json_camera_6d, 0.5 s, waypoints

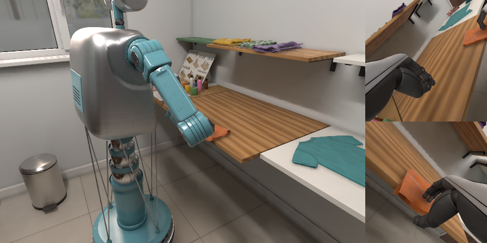R 109 65 1139, 32 82 48, 83 -48 27, 48, tips 15 15 125, 21 78 125, 4 78 125. L -41 -190 1402, 28 88 37, -96 22 20, 0, tips 13 -46 121, 24 -48 125, 3 -50 127. Base. Camera 1328, -2 -91 -41
{"right": {"position": [0.109, 0.065, 1.139], "rotation": [-0.456, -0.316, 0.832, 0.832, -0.484, 0.271], "gripper": 0.048, "thumb": [0.015, 0.015, 0.125], "index": [0.021, 0.078, 0.125], "middle": [0.004, 0.078, 0.125]}, "left": {"position": [-0.041, -0.190, 1.402], "rotation": [-0.093, 0.412, -0.906, -0.955, 0.219, 0.198], "gripper": 0.000, "thumb": [0.013, -0.046, 0.121], "index": [0.024, -0.048, 0.125], "middle": [0.003, -0.050, 0.127]}, "base": [0.000, 0.000, 0.000]}

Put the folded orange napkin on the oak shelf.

{"right": {"position": [0.113, 0.071, 1.142], "rotation": [-0.476, -0.316, 0.821, 0.734, -0.657, 0.172], "gripper": 0.048, "thumb": [0.015, 0.015, 0.125], "index": [0.021, 0.078, 0.125], "middle": [0.004, 0.079, 0.125]}, "left": {"position": [-0.041, -0.190, 1.402], "rotation": [-0.093, 0.413, -0.906, -0.955, 0.219, 0.198], "gripper": 0.000, "thumb": [0.009, -0.044, 0.121], "index": [0.024, -0.047, 0.124], "middle": [0.003, -0.050, 0.126]}, "base": [0.000, 0.000, 0.000]}
